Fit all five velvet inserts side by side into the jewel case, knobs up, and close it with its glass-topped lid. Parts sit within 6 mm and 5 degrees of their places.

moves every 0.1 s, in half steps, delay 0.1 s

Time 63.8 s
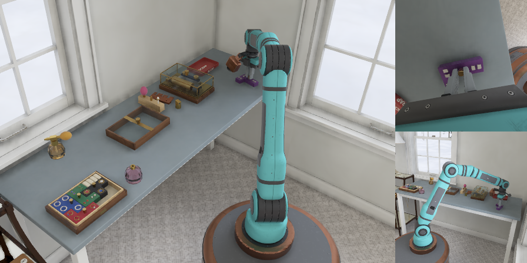C538 R576791750500600500564500423013

R496436493500502500500
R491406483
R472388460500506500500
R455388434500510500500
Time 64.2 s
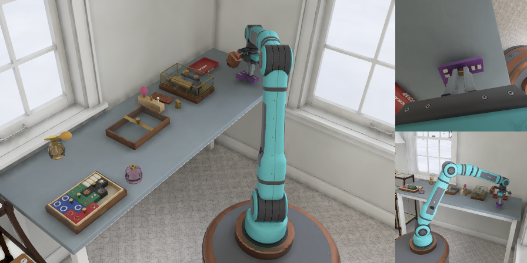C538 R576783749500600500564500423013

R435408405500516500500
R422434386500520500500
R413462373500522500500
R408482368500522500500
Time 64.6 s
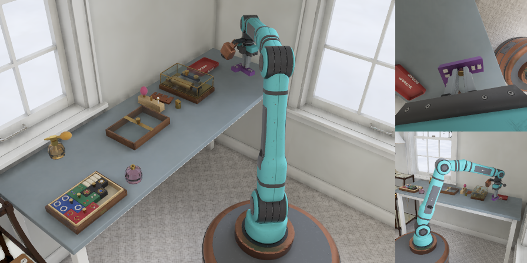C538 R566766736501600500557500418013

R408494368500522500500
R408498368499522502500
R410498368499524502500
R409496366499524502500
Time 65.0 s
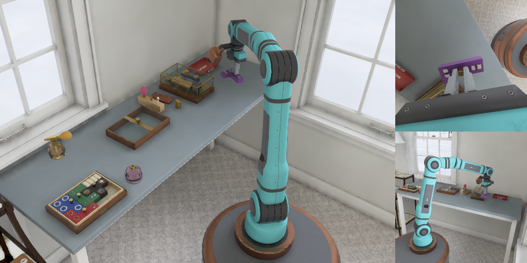C538 R550765713501600500546500411013

R409496366499524502500
R408498368499522502500
R410498368499522502500
R410498368499522502500
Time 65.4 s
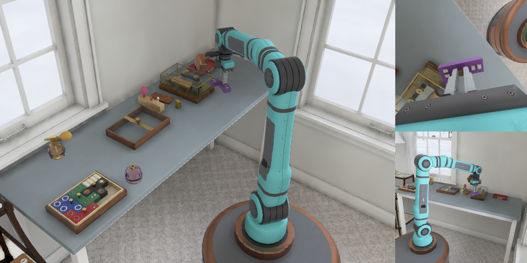C538 R535764691501600500533500405013

R408498368499522502500
R408498368499522502500
R408498368499522502500
R410498368499522502500
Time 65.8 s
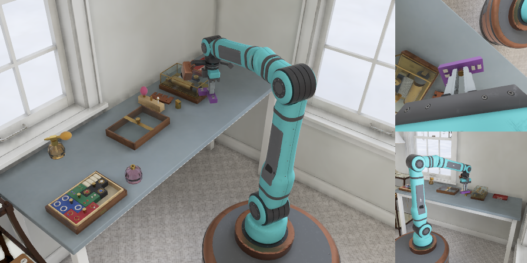C538 R519765668501600500520500402013

R410496368499522502500
R408498368498524501500
R408498368498524501500
R408500368498524501500
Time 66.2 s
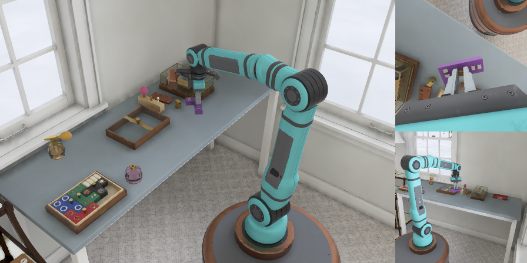C538 R504764646501600501506501400013

R410498370499522502500
R408496368499522502500
R408498368499522502500
R408498368499522502500
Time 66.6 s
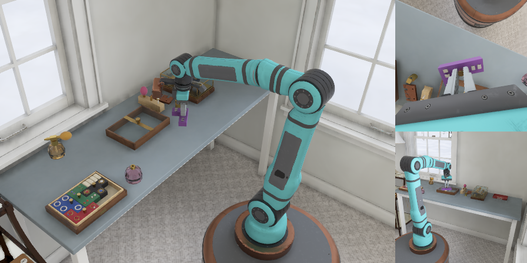C538 R486764621501600501491501400013

R408498368498522501500
R408498368498522501500
R408498368498524501500
R408498368499524502500
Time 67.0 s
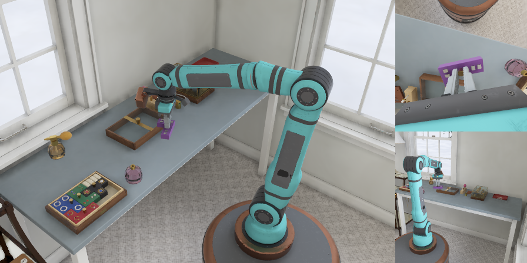C538 R471765598501600500478501403013

R408498368499524502500
R408498368499522502500
R408498368498522501500
R408498368498522501500
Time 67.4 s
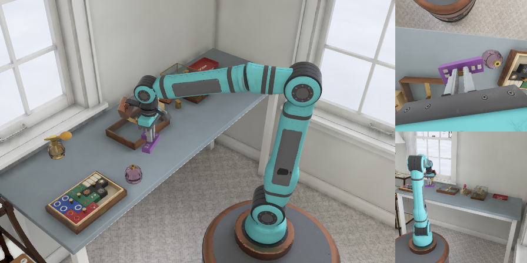C538 R457765578500600501466501406013

R407498367498522501500
R408500368498522499500
R408502368498522499500
R410508370499522502500
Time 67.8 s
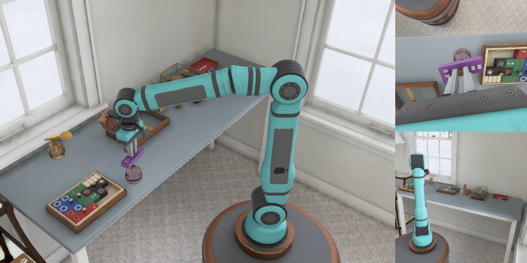C538 R440765553500600500452501412013

R417530381499522502500
R427554394499518502500
R445572421498514499500
R461572444498510501500
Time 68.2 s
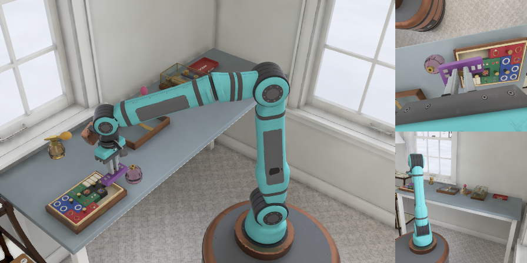C538 R427769535500600501443501418013

R478554468
R491532487499502502500
R499514496
hold
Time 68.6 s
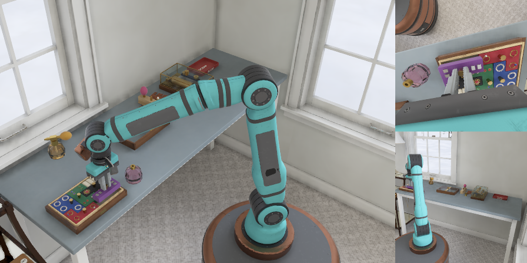C538 R422780528500600500439500421013

hold
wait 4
R504496499
hold
hold
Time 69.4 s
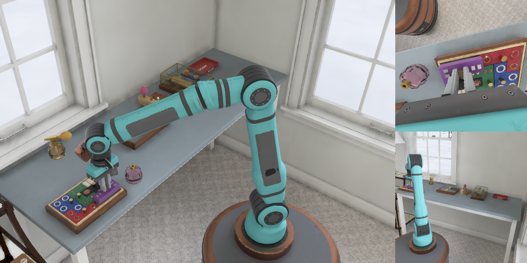C538 R422781528500600500439500420013

R504498501
hold
hold
hold
hold
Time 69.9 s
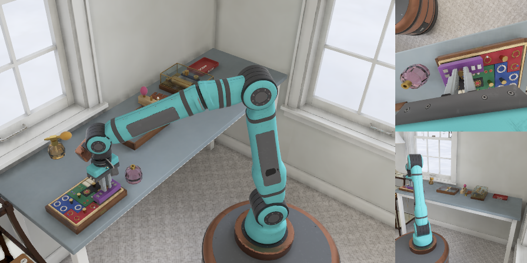C538 R422781528500600500439500420013

R502498499
R502502499
R502506499
R502510501
R502510501
R502510501
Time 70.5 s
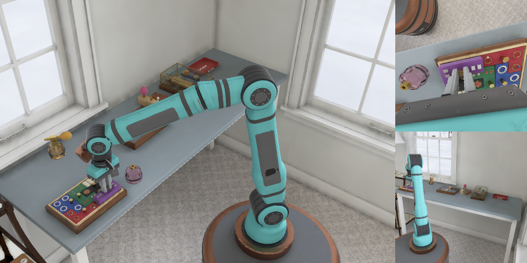C538 R422782528500600500439500420013

R501510498
R501512498
R502512499
R502512499
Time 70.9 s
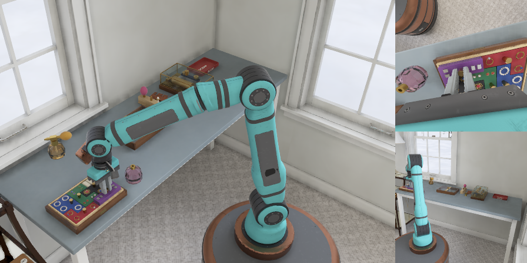C538 R422784528500600500439500420013

R504510499
R502510501
R502510501
hold
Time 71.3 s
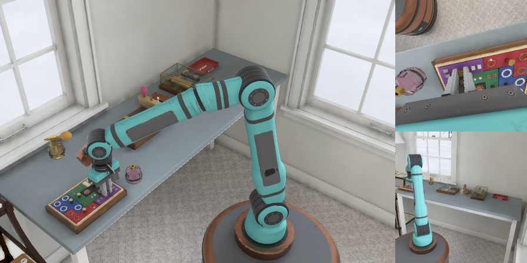C538 R422787528500600500439500420013

R502502499
hold
hold
R502500499500502500512
hold
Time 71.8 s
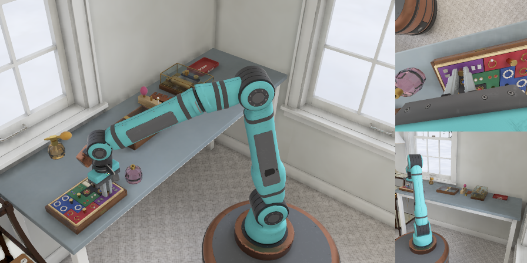C538 R422788528500600500439500420013

hold
hold
R502490501
R502480501
R503454511
